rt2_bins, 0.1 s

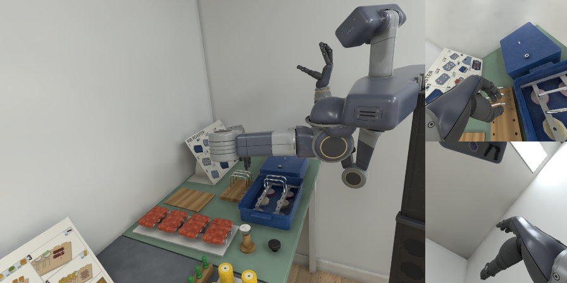R 334 -155 630, 66 13 74, -69 -27 67, 96, tips 15 -12 123, 21 106 124, 4 106 125, -13 107 122, -28 104 102. L 550 59 161, -1 0 -100, -58 81 0, 15, tips 15 -32 125, 24 -62 126, 6 -62 125, -10 -40 66, -21 -39 60. Base. Camera -214 872 694, 73 -60 -33, -66 -74 -13

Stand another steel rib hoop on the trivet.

0 128 128 128 128 128 128 0 128 128 128 128 128 128 128 128 128 128 128 128 128 128 128 142 129 125 128 128 128 216 128 128 128 128 128 128 128 128 128 128 128 128 128 128 128 128 128 128
